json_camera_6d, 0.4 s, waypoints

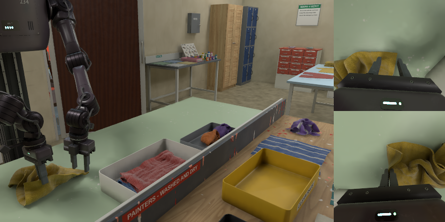R -419 235 865, 11 97 23, -77 -6 64, 3. L -342 223 1011, -6 94 34, 95 16 -28, 46. Base. Camera 562, 0 -95 -31
{"right": {"position": [-0.419, 0.235, 0.865], "rotation": [-0.633, 0.248, -0.733, -0.766, -0.063, 0.640], "gripper": 0.003}, "left": {"position": [-0.342, 0.223, 1.011], "rotation": [0.321, -0.302, 0.898, 0.945, 0.165, -0.283], "gripper": 0.046}, "base": [0.000, 0.000, 0.000]}

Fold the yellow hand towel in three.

{"right": {"position": [-0.418, 0.235, 0.865], "rotation": [-0.632, 0.249, -0.734, -0.766, -0.063, 0.639], "gripper": 0.003}, "left": {"position": [-0.343, 0.245, 1.014], "rotation": [0.355, -0.298, 0.886, 0.933, 0.172, -0.316], "gripper": 0.046}, "base": [0.000, 0.000, 0.000]}
